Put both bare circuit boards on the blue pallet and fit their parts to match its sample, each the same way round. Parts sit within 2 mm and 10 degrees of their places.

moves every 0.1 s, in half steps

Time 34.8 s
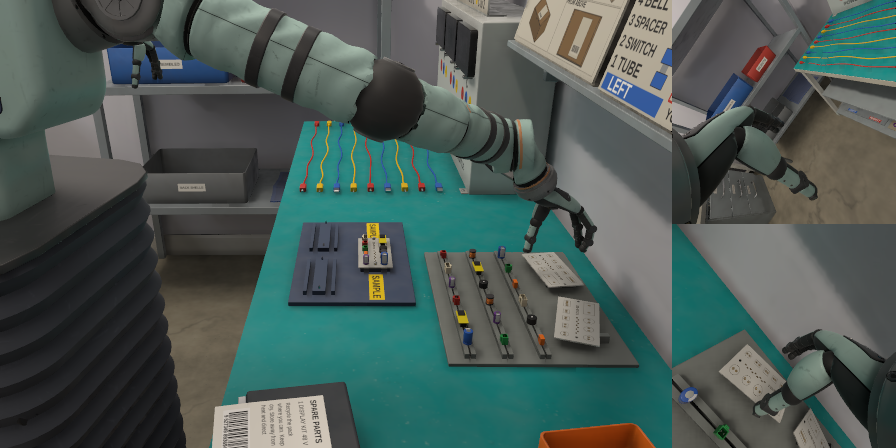C524 R589610470500600500599500510076t513495605i518584606m503584605e513538422 L397562582500600500477500403081t513510603i518411604m503411605e338556524

R494522498500500494500
R495530496500502494500
R496528499
R498522499
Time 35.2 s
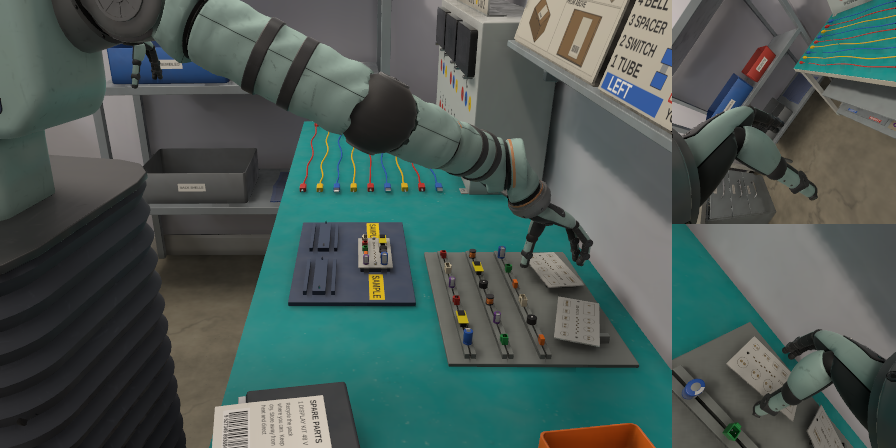C524 R588617470503600500599497510076t513495605i518584606m503584605e512542423 L397562582500600500477500403081t513510603i518411604m503411605e338556524

R499516497
R498508499
R496502499
hold
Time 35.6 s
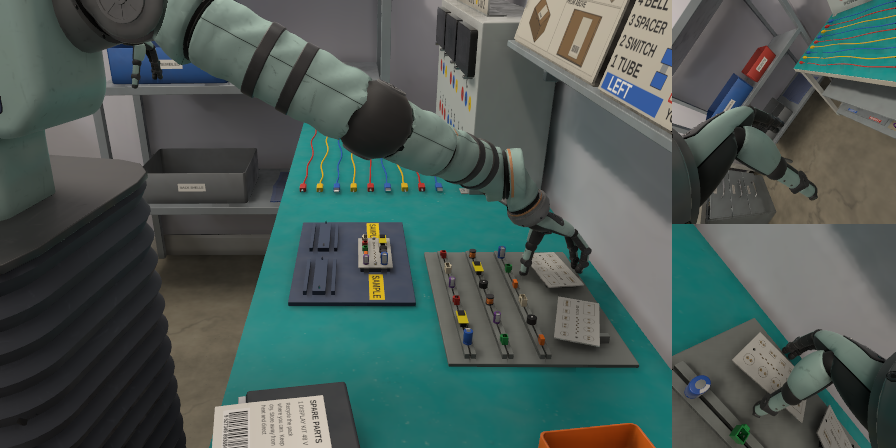C524 R588620470503600500599497510076t513495605i518584606m503584605e511544425 L397562582500600500477500403081t513510603i518411604m503411605e338556524

hold
hold
hold
hold
hold
R498494499
hold
R499494497
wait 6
Rt500505500i500495500m500494500
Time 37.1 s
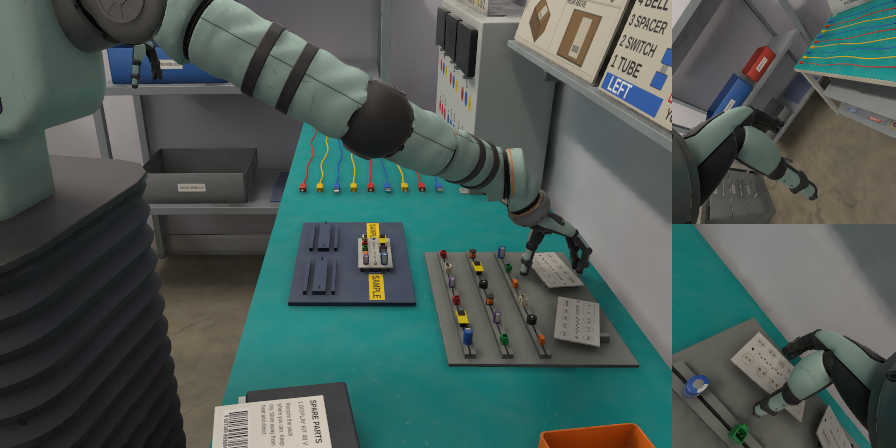C524 R589620469503600500599497510076t513495605i518584606m503584605e511544425 L397562582500600500477500403081t513510603i518411604m503411605e338556524

Rt500511500i500490500m500489500
Rt500511500i500490500m500488500
Rt500501500i500501500m500499500
Rt500505500i500498500m500498500
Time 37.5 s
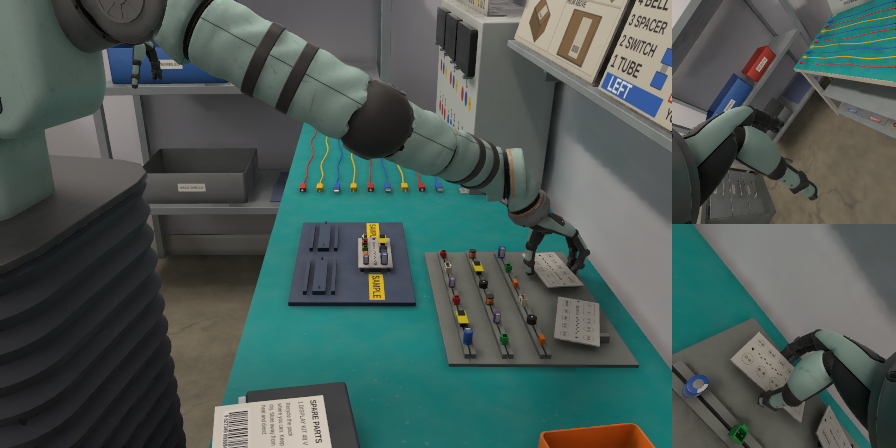C524 R589620469503600500599497510057t513504605i518575606m503574605e511544425 L397562582500600500477500403081t513510603i518411604m503411605e338556524

Ri500497500
R498492499
R498488499t500504500m500497500
R496484499
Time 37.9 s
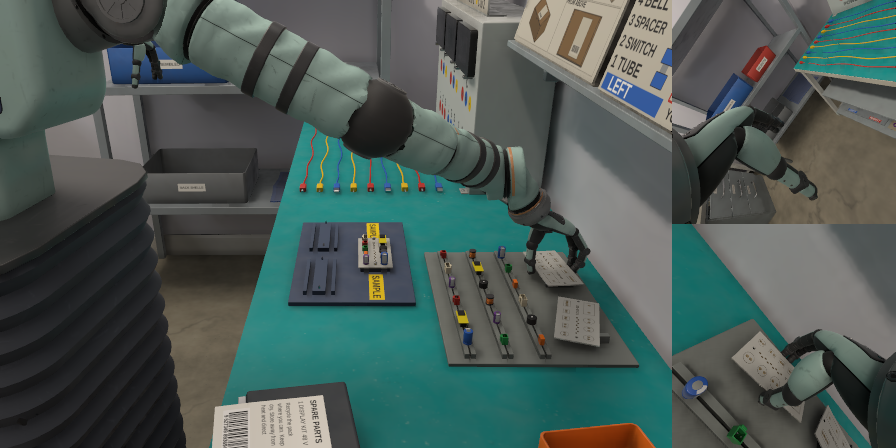C524 R589619470503600500599497510055t513506605i518574606m503574605e511543425 L397562582500600500477500403081t513510603i518411604m503411605e338556524

R496484499i500497500
R498488499
R498492499t500504500
hold
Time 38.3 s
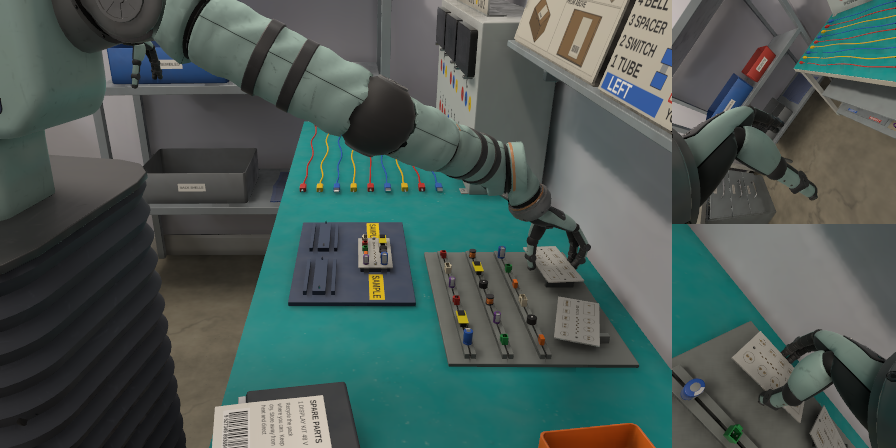C524 R589617470503600500599497510054t513506605i518573606m503573605e512542424 L397562582500600500477500403081t513510603i518411604m503411605e338556524

hold
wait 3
R496486499
R496476499500498500500
R491462501500492500500
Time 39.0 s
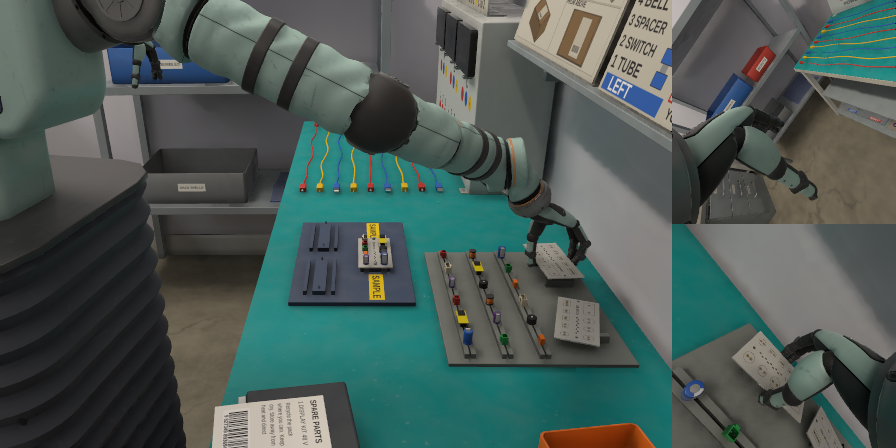C524 R588615470503600500599497510054t513506605i518573606m503573605e512541422 L397562582500600500477500403081t513510603i518411604m503411605e338556524

R483452506500486500500
R466460511500472500500
R451472518500458500500
R438484523500446500500
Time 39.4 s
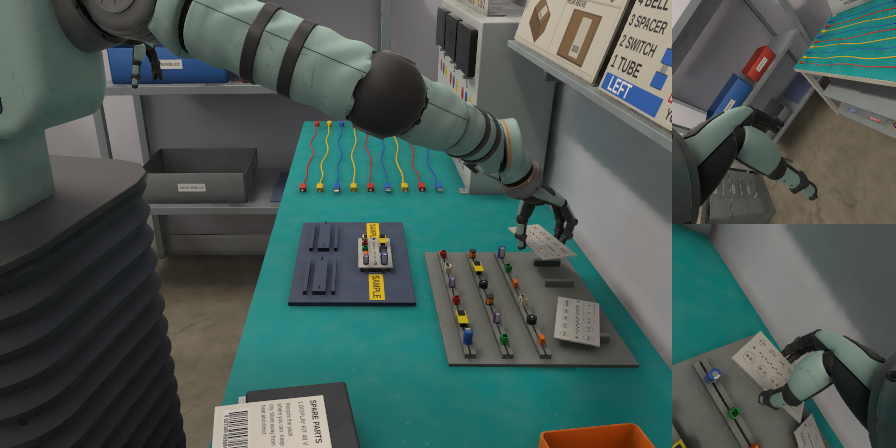C524 R583608472504600501596496526054t513506605i518573606m503573605e513533414 L397562582500600500477500403081t513510603i518411604m503411605e338556524

R428492526500436500500
R423496528500430500500
R422498530499430502500
R427498528499436502500
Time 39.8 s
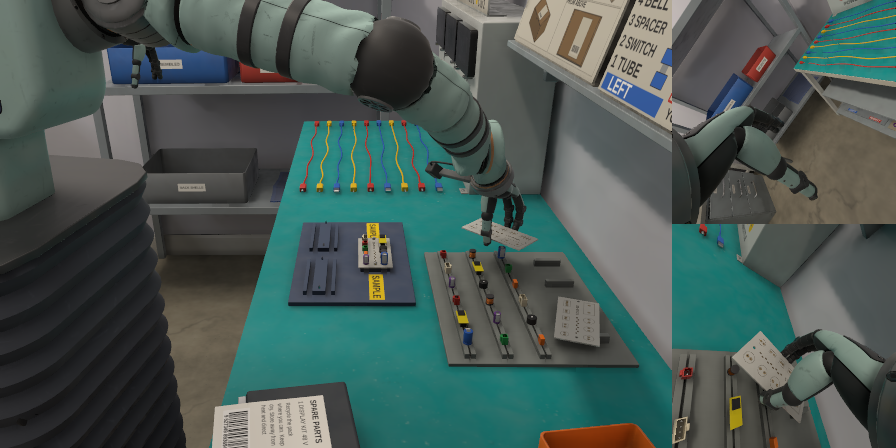C524 R568607478504600501573496569054t513506605i518573606m503573605e515524410 L397562582500600500477500403081t513510603i518411604m503411605e338556524

R436496523501444503500e518444526
R438496521500446500500e504486506
R431494525501438498500
R423494528502430501500
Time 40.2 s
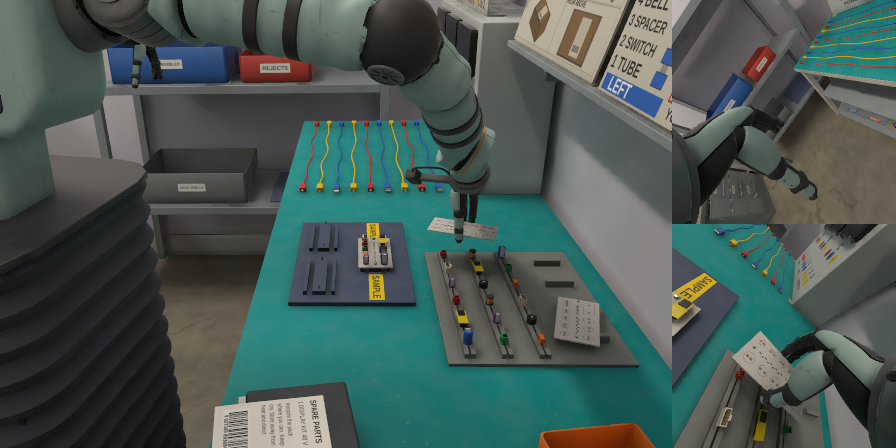C524 R552607484503600502529497596054t513506605i518573606m503573605e515521410 L397562582500600500477500403081t513510603i518411604m503411605e338556524

R420494530502428501500
R421494532500428500500
R423496533500428500500
R421498532500430500500
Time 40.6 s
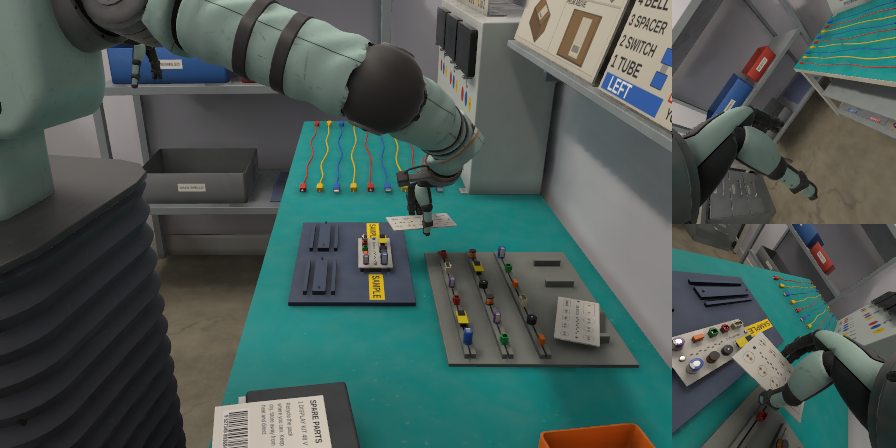C524 R534607491502600503475497597054t513506605i518573606m503573605e512533409 L397562582500600500477500403081t513510603i518411604m503411605e338556524

R422498530500430500500
R422496530500428500500
R422496530500428500500
R422496530500430500500
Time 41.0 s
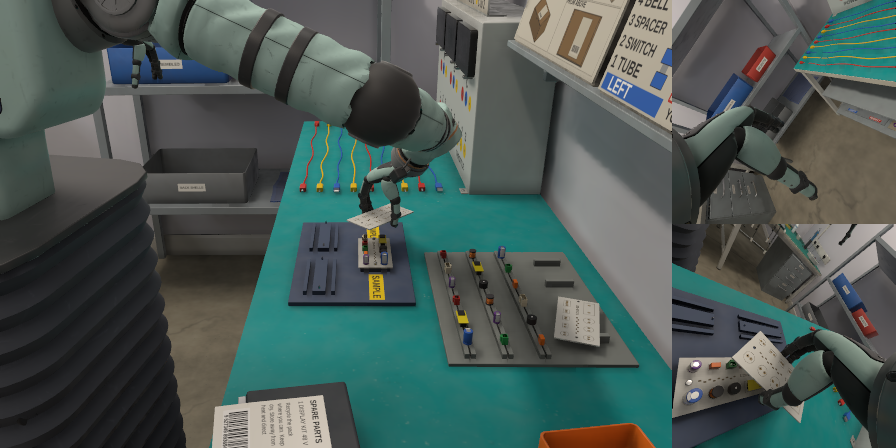C524 R517607498500600504428497569054t513506605i518573606m503573605e512538418 L397562582500600500477500403081t513510603i518411604m503411605e338556524

R424496531500430500500
R427498530500434500500
R434498528500440500500
R442502523500448500500
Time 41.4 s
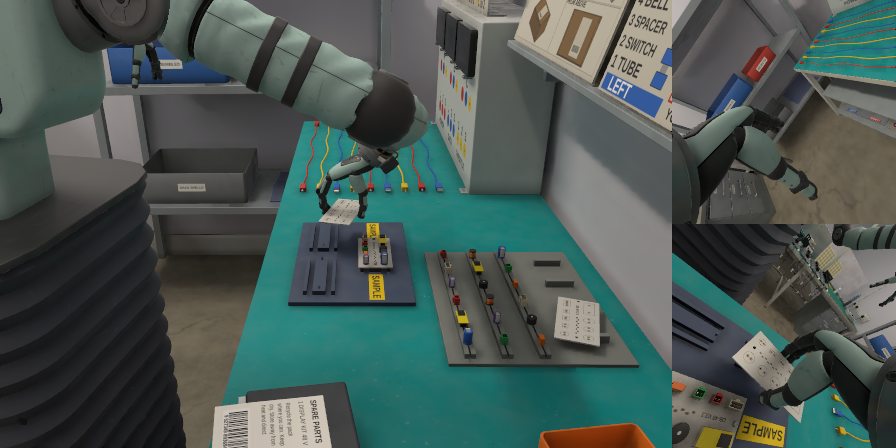C524 R501607504498600504403497525054t513506605i518573606m503573605e513543431 L397562582500600500477500403081t513510603i518411604m503411605e338556524

R453514516500458500500
R466522511500470500500
R479526505500484500500
R491526501500494500500
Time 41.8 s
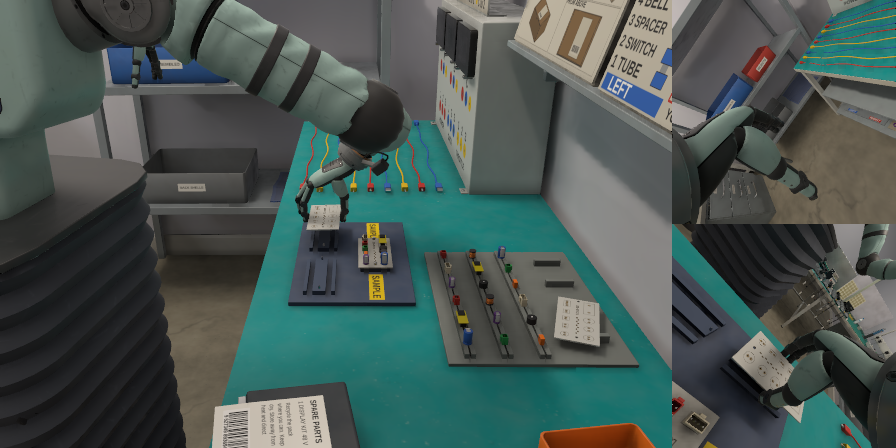C524 R494613507497600503400497502054t513506605i518573606m503573605e510547440 L397562582500600500477500403081t513510603i518411604m503411605e338556524

R496518500
R498510499
hold
hold
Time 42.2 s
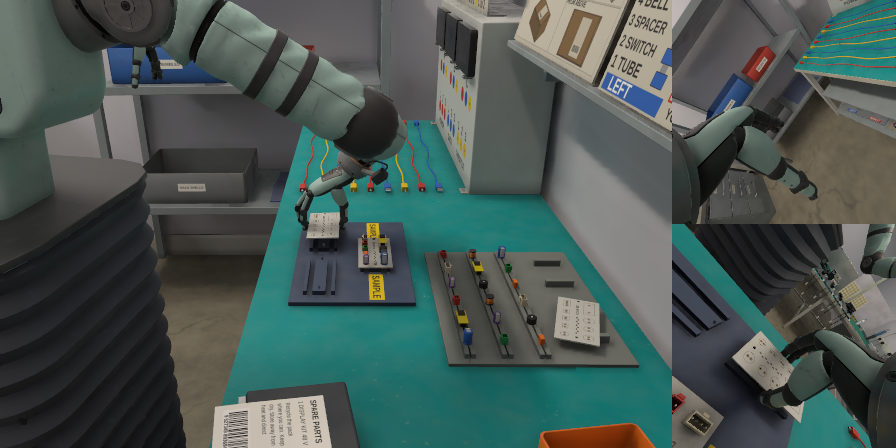C524 R494616507497600503400497501054t513506605i518573606m503573605e509549441 L397562582500600500477500403081t513510603i518411604m503411605e338556524

R496498499
hold
hold
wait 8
R501502498
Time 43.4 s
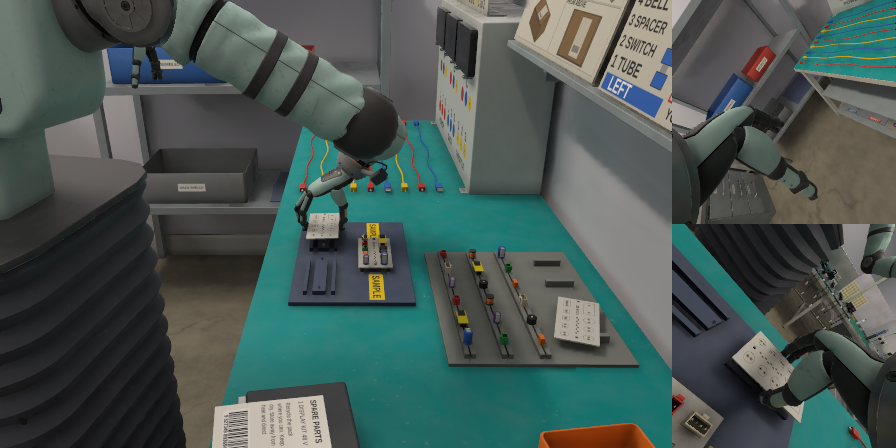C524 R493616507497600503400497501054t513506605i518573606m503573605e509549441 L397562582500600500477500403081t513510603i518411604m503411605e338556524

R501508496
R500506496
R499502497
R498500499
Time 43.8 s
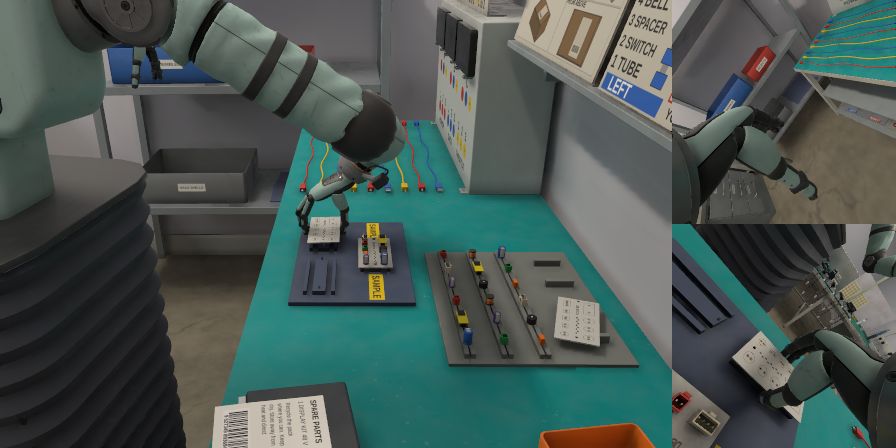C524 R494618507497600503400497501054t513506605i518573606m503573605e508550441 L397562582500600500477500403081t513510603i518411604m503411605e338556524

R498502499
hold
R498500499t499504500
R498500499
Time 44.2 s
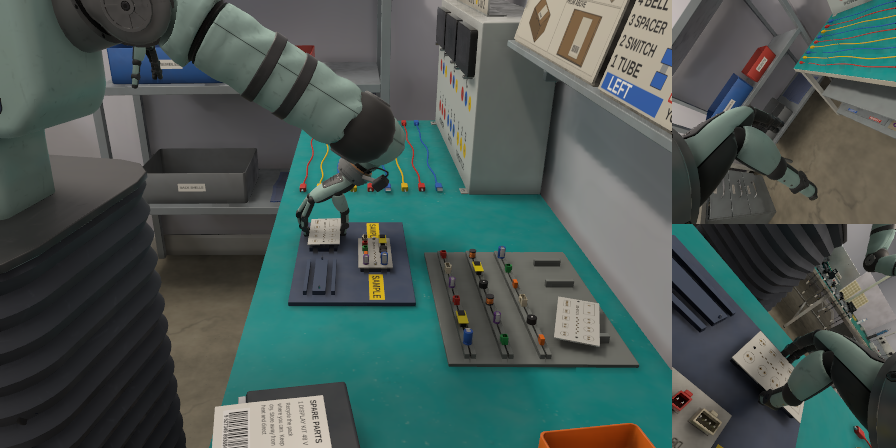C524 R494619507497600503400497501054t513506605i518573606m503573605e508551441 L397562582500600500477500403081t513510603i518411604m503411605e338556524

R497502497
hold
R498500499
hold
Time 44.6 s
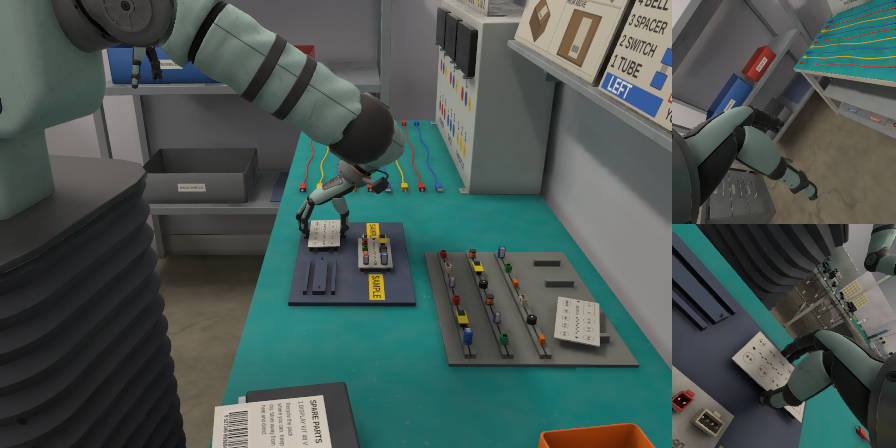C524 R494620507497600503400497501054t512506605i518573606m503573605e507551441 L397562582500600500477500403081t513510603i518411604m503411605e338556524

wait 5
Rt500502500i500499500m500499500
Rt501500500i500499500m500499500
Rt500499500i500501500m500501500
Rt500498500i500502500m500502500
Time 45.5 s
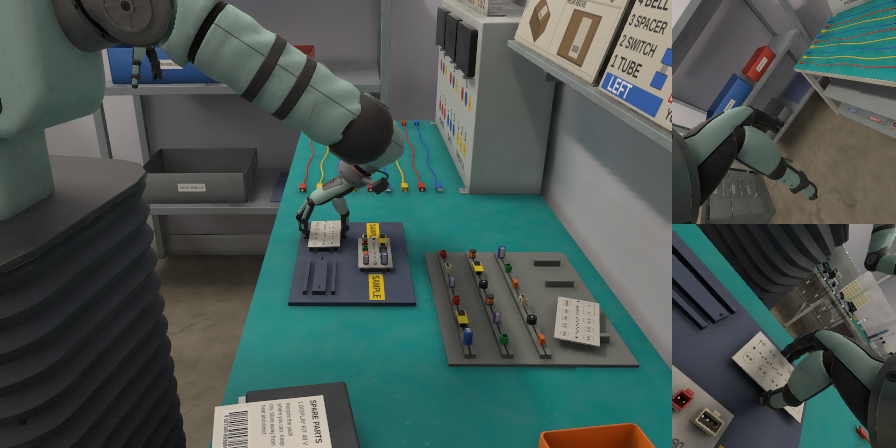C524 R494620507497600503400497501056t513505605i518574606m503574606e507551441 L397562582500600500477500403081t513510603i518411604m503411605e338556524

Rt500498500i500503500m500503500
Rt500497500i500503500m500503500
Rt500493500i500507500m500508500
Rt500493500
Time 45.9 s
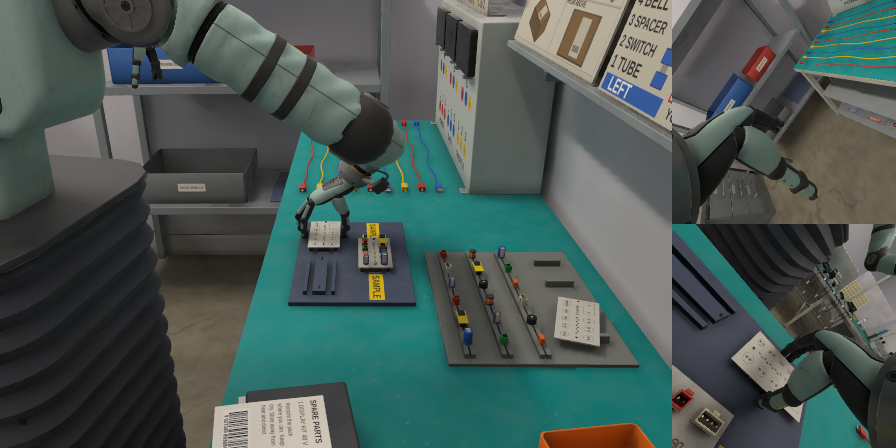C524 R494620507497600503400497501064t513502605i518578606m503578606e507551441 L397562582500600500477500403081t513510603i518411604m503411605e338556524

hold
Rm500501500
Rt500499500
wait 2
Re492512499
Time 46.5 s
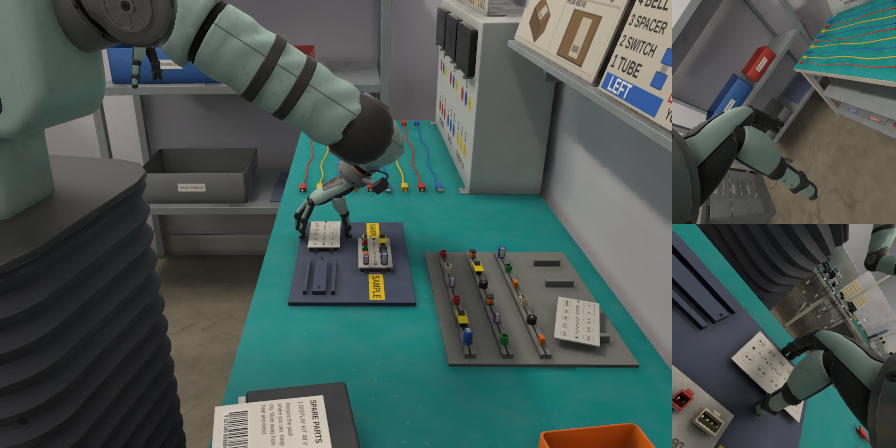C524 R494620507497600503400497501074t513496605i518582606m503583606e507551441 L397562582500600500477500403081t513510603i518411604m503411605e338556524

Re484524496
R498490499
R496478499e495506496
R499462497e503496493
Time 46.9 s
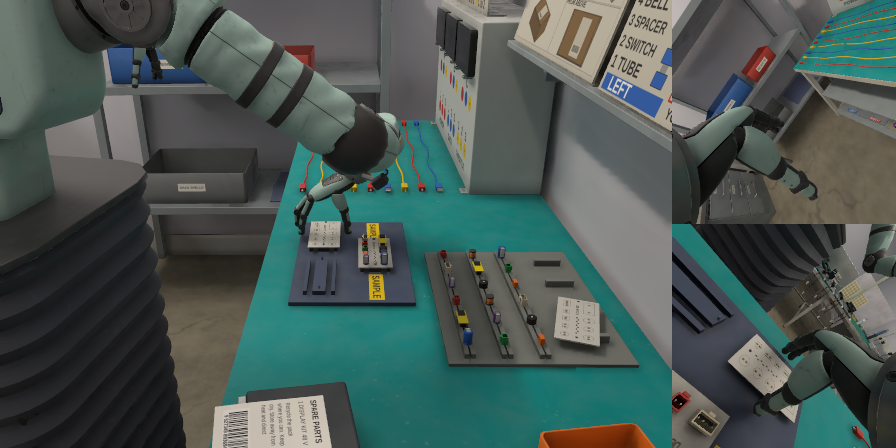C524 R494617507497600504400497501074t513496605i518582606m503583606e505554440 L397561582500600500477500403081t513510603i518411604m503411605e338556524

R499444497
R501438496500504500500
R507444492500510500500
R518460481500522500500
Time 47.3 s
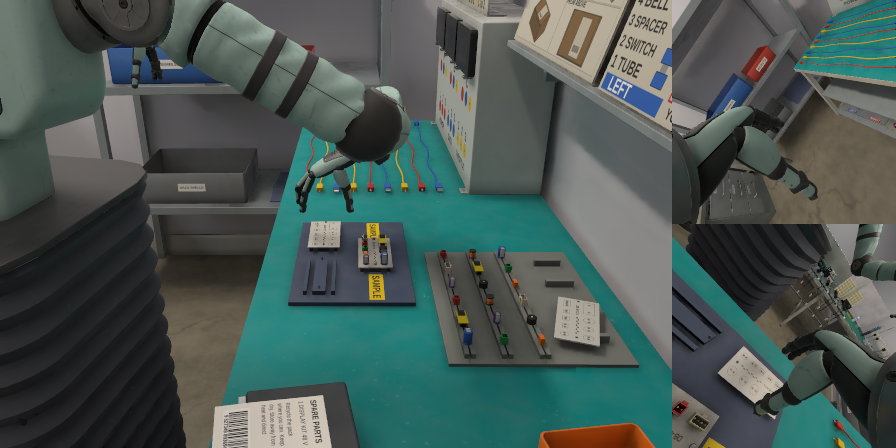C524 R495606506498600504400498505074t513496605i518582606m503583606e509549436 L397562582500600500477500403081t513510603i518411604m503411605e338556524

R530474471500536500500
R544486459500550500500
R553494452500562500500
R559496447500568500500
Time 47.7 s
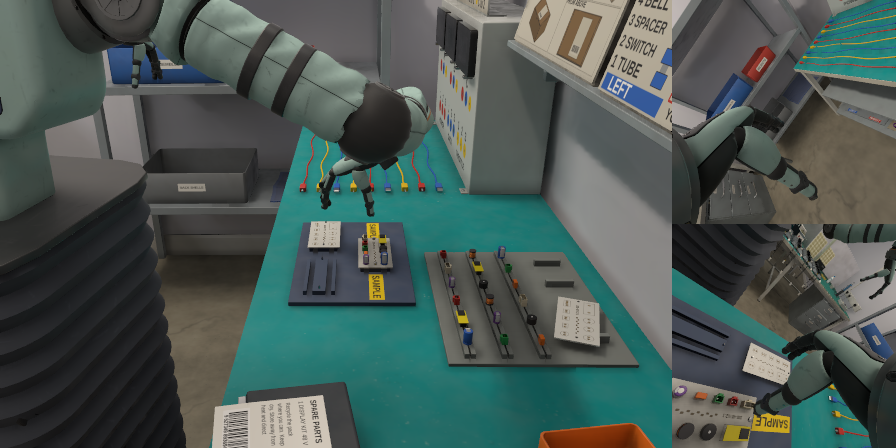C524 R506603497500600504412498547074t513496605i518582606m503583606e510544421 L397562582500600500477500403081t513510603i518411604m503411605e338556524

R559498446500568500500
R560498448498568499500
R560498448498570499500e474490432
R559496447500570500500
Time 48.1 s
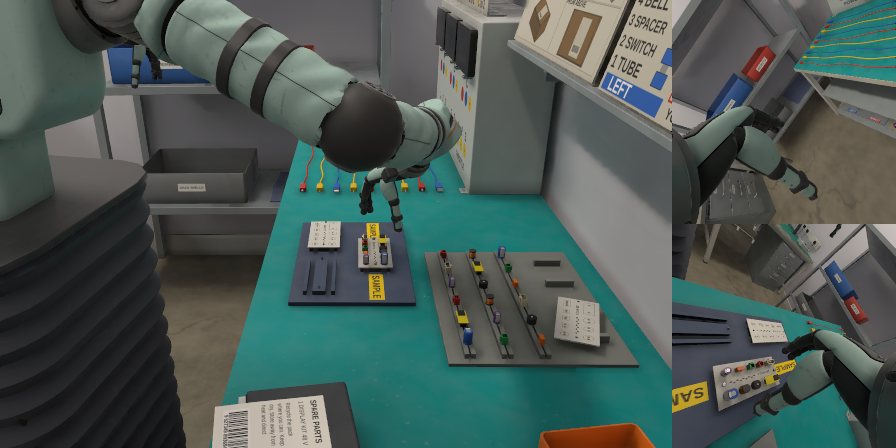C524 R521603485501600503449498586074t513496605i518582606m503583606e506540404 L397562582500600500477500403081t513510603i518411604m503411605e338556524

R559498446500570500500
R559498447498568499500
R559498447498568499500
R559498447500570500500
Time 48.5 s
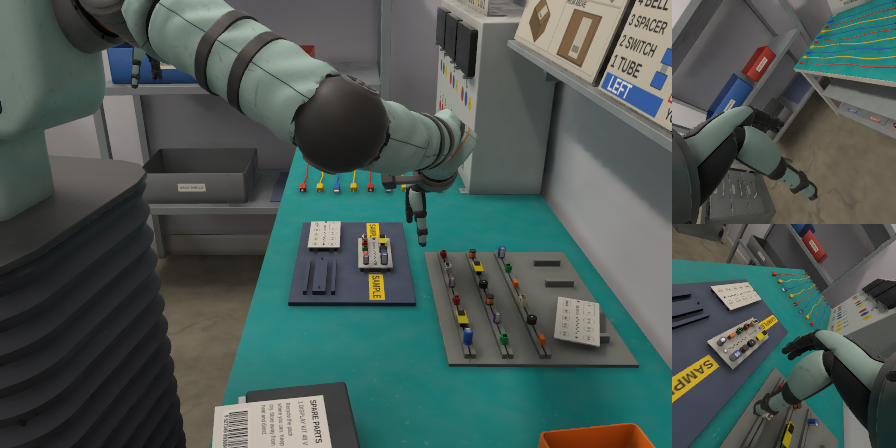C524 R535603473501600501500499600074t513496605i518582606m503583606e501536392 L397562582500600500477500403081t513510603i518411604m503411605e338556524

R559498447500570500500
R559498447498570499500e485492477
R560498448498570499500
R560498448500570500500
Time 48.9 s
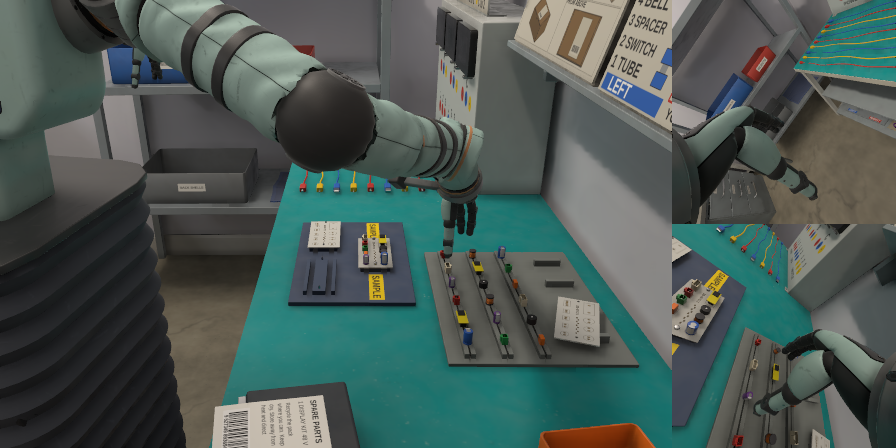C524 R549603462501600500551499586074t513496605i518582606m503583606e498534386 L397562582500600500477500403081t513510603i518411604m503411605e338556524

R559498447500568500500
R559498447498570499500
R561500446498570499500
R560500448498570499500
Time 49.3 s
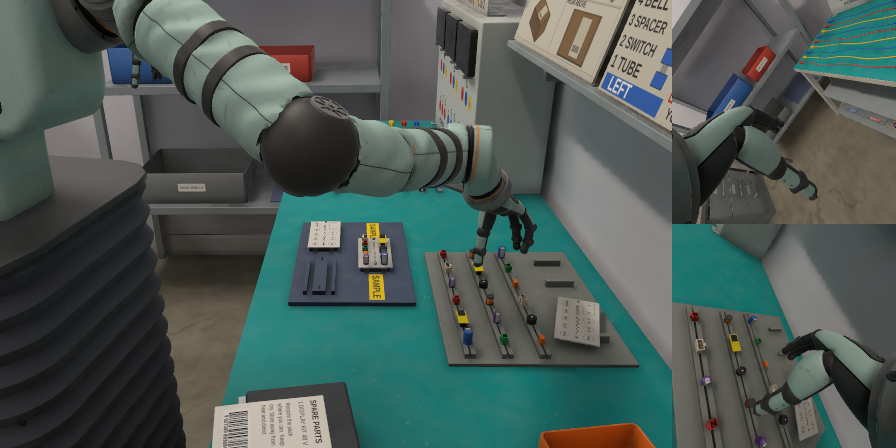C524 R563603450500600500588500548074t513496605i518582606m503583606e494540386 L397562582500600500477500403081t513510603i518411604m503411605e338556524

R559500447498572499500e494546528
R559498447498570499500e501542537
R558498449498568499500e511532543
R554500454498564499500
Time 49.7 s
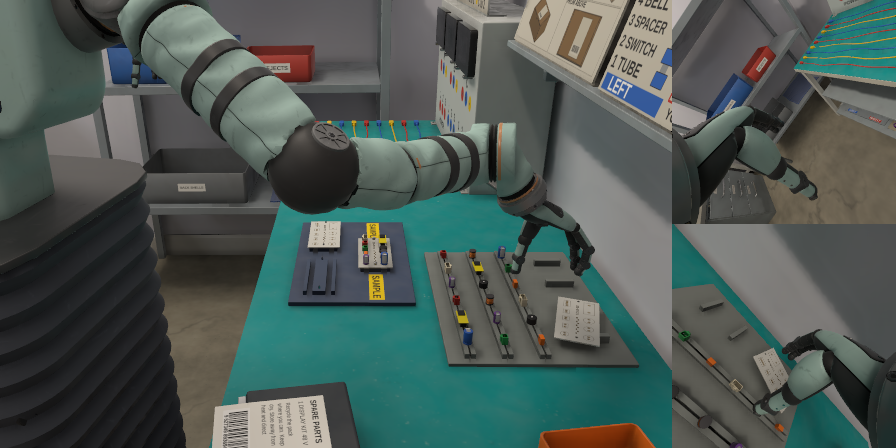C524 R577603439500600500600500497074t513496605i518582606m503583606e494547393 L397562582500600500477500403081t513510603i518411604m503411605e338556524

R545504460498556499500
R538510467500546500500
R528518477500536500500
R514520486498522499500
